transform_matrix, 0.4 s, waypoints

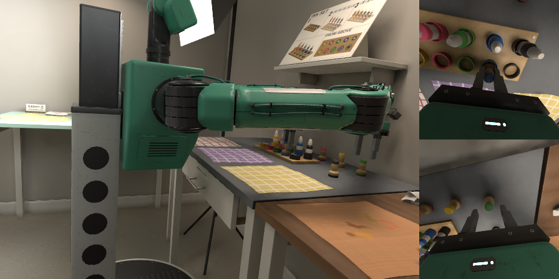R 746 -254 881, -1 0 -100, -10 -100 0, 52. L 623 4 855, 0 1 -100, -10 -99 -1, 21. Base. Camera -150 -858 1040, 42 89 -17, 91 -42 8
right matrix: 0.995 -0.097 -0.006 0.746 -0.097 -0.995 0.005 -0.254 -0.006 -0.004 -1.000 0.881; gripper: 0.052
left matrix: 0.995 -0.102 0.000 0.623 -0.102 -0.995 0.008 0.004 0.000 -0.008 -1.000 0.855; gripper: 0.021
base: 0.000 0.000 0.000

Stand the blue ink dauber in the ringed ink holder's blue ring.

right matrix: 0.995 -0.097 -0.006 0.746 -0.097 -0.995 0.003 -0.253 -0.006 -0.003 -1.000 0.881
left matrix: 0.995 -0.102 0.000 0.624 -0.102 -0.995 0.007 0.004 -0.001 -0.007 -1.000 0.852; gripper: 0.018
